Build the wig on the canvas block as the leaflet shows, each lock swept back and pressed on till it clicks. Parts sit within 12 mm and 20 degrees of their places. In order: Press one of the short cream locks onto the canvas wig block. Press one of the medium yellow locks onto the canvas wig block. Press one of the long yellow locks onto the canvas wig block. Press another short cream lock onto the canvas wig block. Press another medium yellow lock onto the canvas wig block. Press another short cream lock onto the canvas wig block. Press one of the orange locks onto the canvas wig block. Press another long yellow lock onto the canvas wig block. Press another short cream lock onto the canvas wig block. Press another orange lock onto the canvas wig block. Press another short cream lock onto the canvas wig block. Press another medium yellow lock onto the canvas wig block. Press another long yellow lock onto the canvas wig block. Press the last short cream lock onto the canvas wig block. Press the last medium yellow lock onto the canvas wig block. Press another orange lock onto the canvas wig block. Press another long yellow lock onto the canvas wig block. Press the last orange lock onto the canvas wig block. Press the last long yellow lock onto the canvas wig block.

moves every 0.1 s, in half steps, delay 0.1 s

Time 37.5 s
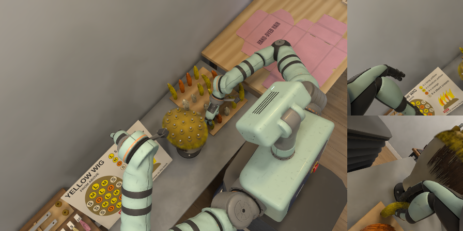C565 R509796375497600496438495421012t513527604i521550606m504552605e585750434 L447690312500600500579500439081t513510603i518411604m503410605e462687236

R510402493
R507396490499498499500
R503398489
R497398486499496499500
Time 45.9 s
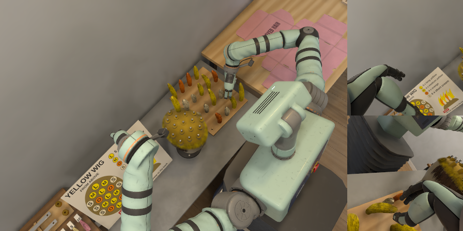C565 R531789405500600500468500405028t512519605i520559606m506560605e608739435 L447690312500600500579500439081t513510603i518411604m503410605e462687236

R514538497500506500500
R518548495500508500500t500503500i500497500m500497500
R520544494t500505499m500498499
R518532493t501512497i499494498m500494498
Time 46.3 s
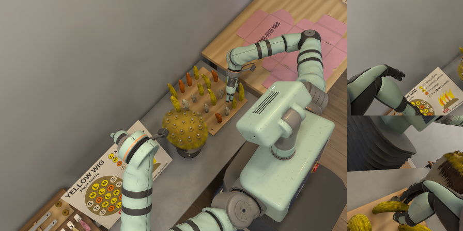C565 R535799404500600499464500407024t513521604i520557606m505558605e612743433 L447690312500600500579500439081t513510603i518411604m503410605e462687236

R511516494t500503500i500498500m500498500
R504504496t501508498i499495499m500496499
Rt501512496i499493498m500494498
Rt502514496i499493498m499493498
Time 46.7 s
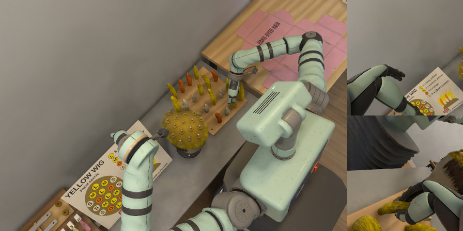C565 R536801404500600500464500407014t513527603i520553605m506555604e613744433 L447690312500600500579500439081t513510603i518411604m503410605e462687236

Rt502517494i499492497m499492497
R501496499t502517493i499492497m499491496
R501484499t502519493i499490497m500489496
R500466497
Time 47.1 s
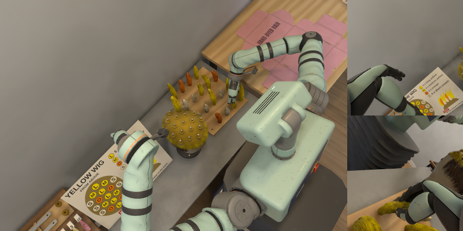C565 R536800404500600500464500407012t514529603i520552604m505555604e613743433 L447690312500600500579500439081t513510603i518411604m503410605e462687236

R497444492t501518493
R491426483t501519492i498490497m500488495
R484414473500502500500
R477408467500506500500
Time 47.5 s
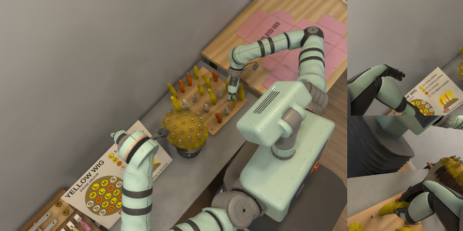C565 R534785400500600500463500407011t513529603i520551605m506554605e611736434 L447690312500600500579500439081t513510603i518411604m503410605e462687236

R471408461499506499500
R464410457499508499500
R459414456499510499500
R455416454497510500500
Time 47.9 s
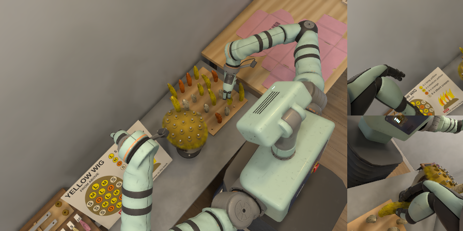C565 R526766391501600500457501410011t513529603i520551605m506554605e601730437 L447690312500600500579500439081t513510603i518411604m503410605e462687236

R452418454497510500500
R449420454497512500500
R445422456497512500500
R443424459497512500500
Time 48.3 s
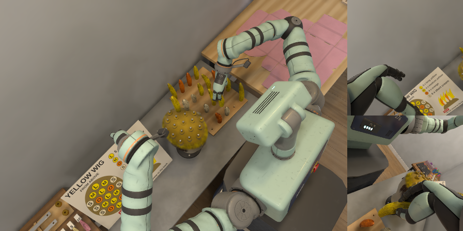C565 R515748381502600498450500414011t513529603i520551605m506554605e585723437 L447690312500600500579500439081t513510603i518411604m503410605e462687236

R438424460497512500500
R437426462497512500500
R434428465499512499500
R430430469499512501500i499492497m499487495
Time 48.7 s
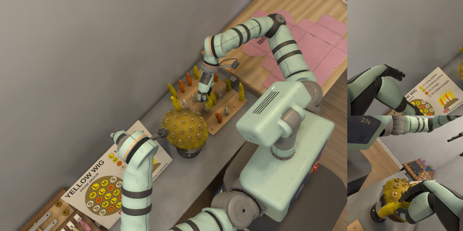C565 R501733373504600497442500418011t513529603i520551605m506554605e567713433 L447690312500600500579500439081t513510603i518411604m503410605e462687236

R426434473499512501500
R422438478499510501500
R416446483499508501500
R412456491499506501500
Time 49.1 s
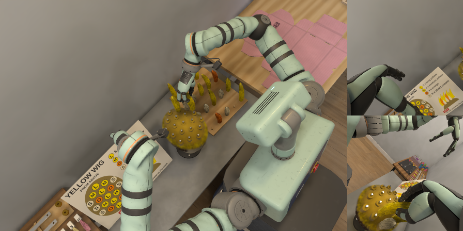C565 R483719367504600495436499423011t513529603i520551604m506554605e551704423 L447690312500600500579500439081t513510603i518411604m503410605e462687236

R414478503499504501500
R424500516
R447516521500502503500
R471522519
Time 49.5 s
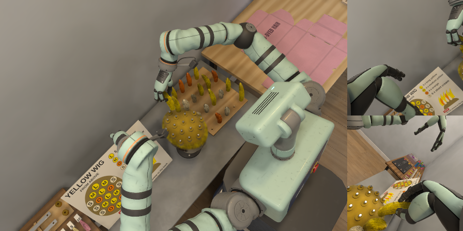C565 R466718368505600495435499424011t513529603i520550604m506554605e540704414 L447690311500600500579500439081t513510603i518411604m503410605e462687236

R490514513
hold
hold
hold
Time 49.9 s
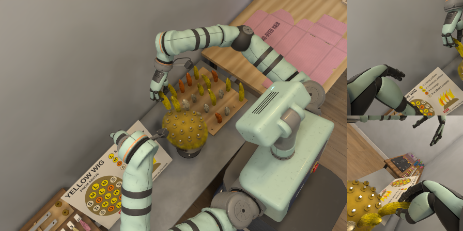C565 R465720369504600495435499424011t513529603i520550604m506554605e539705414 L447690312500600500579500439081t513510603i518411604m503410605e462687236

R504514501500500503500
R504530501499502504500
R506534503499502504500
R507530501499502504500
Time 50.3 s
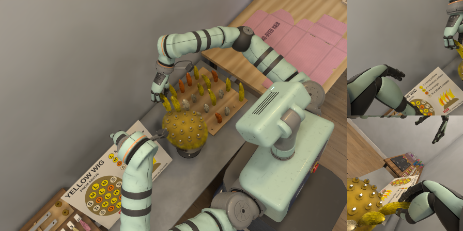C565 R465726370501600494434497425011t513529603i520550604m506554605e540709417 L447690312500600500579500439081t513510603i518411604m503410605e462687236

R506522500
R504514498
R503510500
R503510500t503519492i498493498m499487494
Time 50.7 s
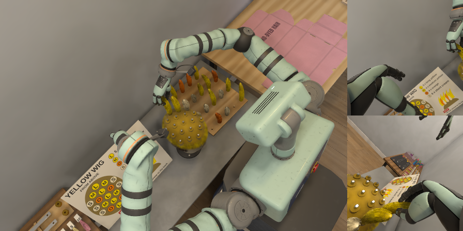C565 R465730369500600494434496425011t513529603i520550604m506554605e541713418 L447690312500600500579500439081t513510603i518411604m503410605e462687236

hold
hold
hold
hold
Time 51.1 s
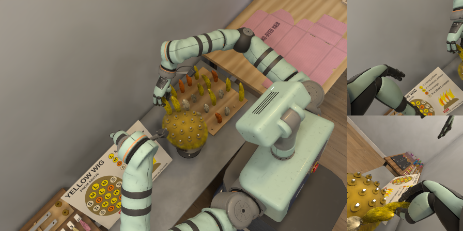C565 R465731369500600494434496425011t515529603i520551605m505554605e541713419 L447690312500600500579500439081t513510603i518411604m503410605e462687236

R503506500t501523490i498490496m499486493
R503514500t501525488i498488496m499484492
R503516500t501527487i498487495m500483491
R503520500
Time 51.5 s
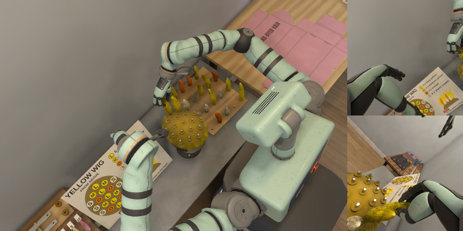C565 R465732369500600494434495425010t514529603i520551605m504553604e541714419 L447689311500600500579500439081t513510603i518411604m503410605e462687236

R503526500
R503530500t502527487i497486495m499485494
R503530500
hold
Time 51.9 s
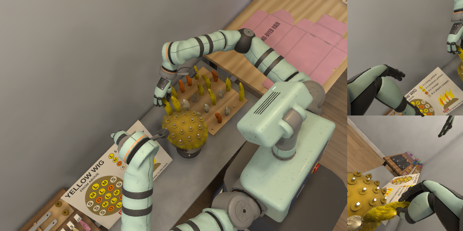C565 R465733369499600493433494426011t515529603i520551605m505554604e542715419 L447690311500600500579500439081t513510603i518411604m503410605e462687236

hold
hold
R500512500t502525489m500485494e500496500
R500496500t502524490i498487495m500486495
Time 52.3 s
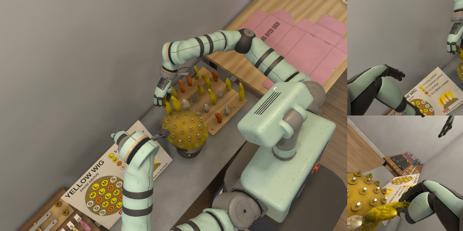C565 R465733370500600493434495425011t515529603i519551605m505554605e542714419 L447690312500600500579500439081t513510603i518411604m503410605e461688236

R501494499t501523490
Rt501523491i499488496m499488495
Rt500523490i499489496
hold
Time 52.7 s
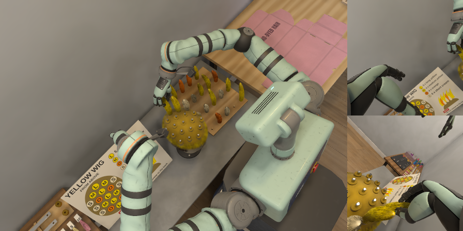C565 R465732370500600494434496425011t515529604i520550605m505553605e542713419 L447690312500600500579500439081t513510603i518411604m503410605e462688236

Rt500522490i498490496
R503496500
R503494500
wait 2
Rt500511496i499495498m500494497
Rt500499500i500500501m500499500
Ri500501500m500501500
Rt500499500i500502500m500502500
R503496500t500499500m500502500
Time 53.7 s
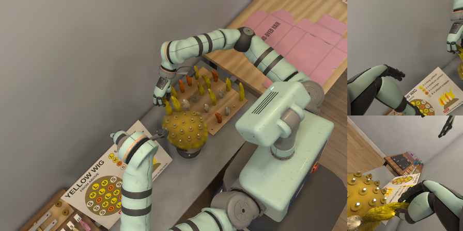C565 R465732370500600494434496425014t515526604i521551605m505555606e542713419 L447690312500600500579500439081t513510603i518411604m503410605e462687236

Rt500499500i500503500m500502500
Rt500499500i500502500
Rm500500499
R508490497t500498500i500502500m500501500
